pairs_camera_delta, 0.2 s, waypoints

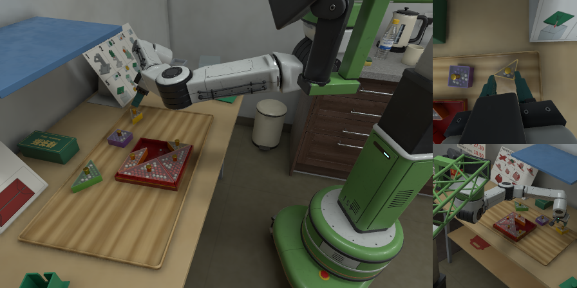R -329 -182 1095, -55 63 55, 6 -62 78, 42. Base. Camera 667, 4 -78 -63

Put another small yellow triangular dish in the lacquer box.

position x=-8 y=+1 z=+10 rotation rx=+0.2 ry=-0.1 rz=+0.3 | base forward=+0 left=+0 turn_left=+0.0
